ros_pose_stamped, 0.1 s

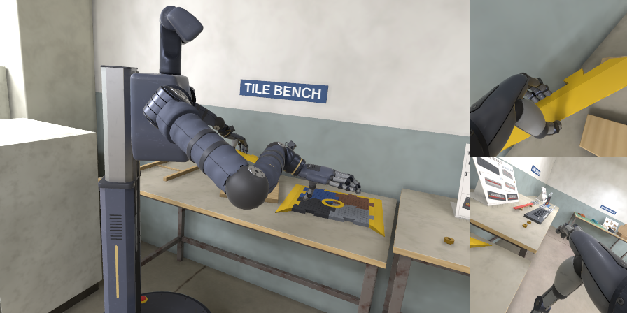R 573 -203 184, 49 3 -87, 77 -48 42, 96, tips 15 -36 106, 22 130 107, 4 130 108, -12 131 104, -31 125 83. L 381 638 106, 21 0 -98, -85 -50 -19, 50, tips 15 -14 124, 21 -79 125, 4 -80 126, -13 -80 122, -28 -76 109. Base. Camera 165 -1114 530, 10 96 -24, 99 -9 6
right_pose: {position: {x: 0.5728, y: -0.2033, z: 0.1843}, orientation: {x: 0.830, y: 0.496, z: 0.226, w: 0.117}}
right_gripper: {position: 0.0960}
right_thumb: {thumb_x: 0.0153, thumb_y: -0.0365, thumb_z: 0.1064}
right_index: {index_x: 0.0215, index_y: 0.1297, index_z: 0.1071}
right_middle: {middle_x: 0.0041, middle_y: 0.1300, middle_z: 0.1085}
right_ring: {ring_x: -0.0123, ring_y: 0.1310, ring_z: 0.1041}
right_little: {little_x: -0.0306, little_y: 0.1250, little_z: 0.0834}
left_pose: {position: {x: 0.3811, y: 0.6379, z: 0.1055}, orientation: {x: -0.861, y: 0.498, z: -0.093, w: 0.054}}
left_gripper: {position: 0.0502}
left_thumb: {thumb_x: 0.0148, thumb_y: -0.0143, thumb_z: 0.1245}
left_index: {index_x: 0.0208, index_y: -0.0794, index_z: 0.1254}
left_middle: {middle_x: 0.0038, middle_y: -0.0795, middle_z: 0.1255}
left_ring: {ring_x: -0.0127, ring_y: -0.0801, ring_z: 0.1217}
left_little: {little_x: -0.0276, little_y: -0.0759, little_z: 0.1093}
base: {forward: 0.0000, left: 0.0000, turn_left: 0.000}

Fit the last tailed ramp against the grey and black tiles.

right_pose: {position: {x: 0.5724, y: -0.2032, z: 0.1845}, orientation: {x: 0.830, y: 0.496, z: 0.227, w: 0.117}}
right_thumb: {thumb_x: 0.0154, thumb_y: -0.0364, thumb_z: 0.1065}
right_index: {index_x: 0.0214, index_y: 0.1302, index_z: 0.1066}
right_middle: {middle_x: 0.0043, middle_y: 0.1305, middle_z: 0.1080}
right_ring: {ring_x: -0.0124, ring_y: 0.1310, ring_z: 0.1041}
right_little: {little_x: -0.0306, little_y: 0.1252, little_z: 0.0832}
left_pose: {position: {x: 0.3804, y: 0.6380, z: 0.1063}, orientation: {x: -0.861, y: 0.498, z: -0.093, w: 0.055}}
left_gripper: {position: 0.0354}
left_thumb: {thumb_x: 0.0155, thumb_y: -0.0363, thumb_z: 0.1205}
left_index: {index_x: 0.0202, index_y: -0.0671, index_z: 0.1243}
left_middle: {middle_x: 0.0041, middle_y: -0.0723, middle_z: 0.1242}
left_ring: {ring_x: -0.0128, ring_y: -0.0771, ring_z: 0.1208}
left_little: {little_x: -0.0276, little_y: -0.0758, little_z: 0.1093}
base: {forward: 0.0000, left: 0.0000, turn_left: -0.116}
